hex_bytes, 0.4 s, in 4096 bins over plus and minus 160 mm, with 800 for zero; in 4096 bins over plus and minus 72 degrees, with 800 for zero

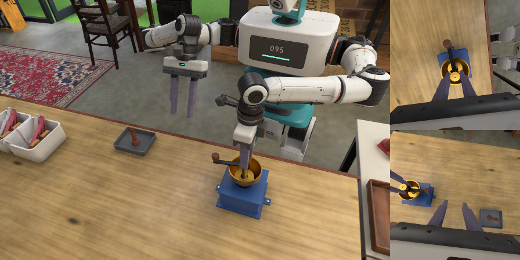R -81 535 651, -16 91 -39, -92 0 39, 46. L 110 622 513, 0 100 0, 42 0 91, 30. Base. Camera 1695, -5 69 72, 100 7 0

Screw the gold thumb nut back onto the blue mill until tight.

800800800800800800A3E800805802805804D5DD78800800800
